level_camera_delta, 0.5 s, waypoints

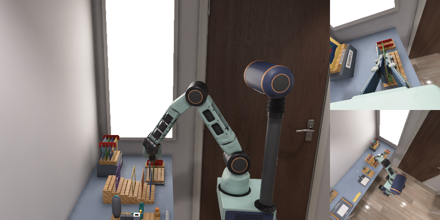R -60 719 1576, 0 61 79, 100 0 0, 7. Base. Camera 850, 0 27 96, 100 -1 0

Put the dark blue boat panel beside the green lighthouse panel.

R499455490499500500502 B500500500
